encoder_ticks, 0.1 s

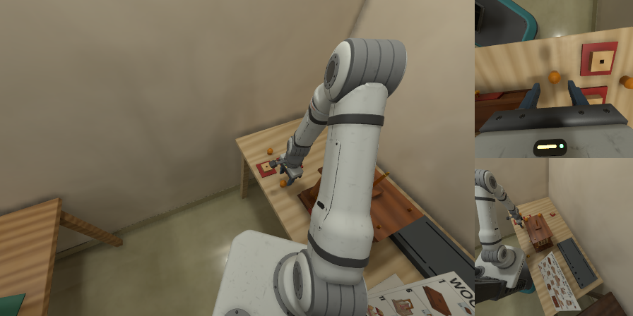R joints -9 40 125 -1 15 64, 470 68 78, 0 0 -100, 80 59 0, 56. Torso joints 537. Base. Camera -6 169 819, 57 15 -81, 26 -97 0
1940,2502,3475,2039,2215,2773,56,537,0,0,2048

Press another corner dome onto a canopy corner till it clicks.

1940,2548,3464,2037,2180,2776,56,537,0,0,2048
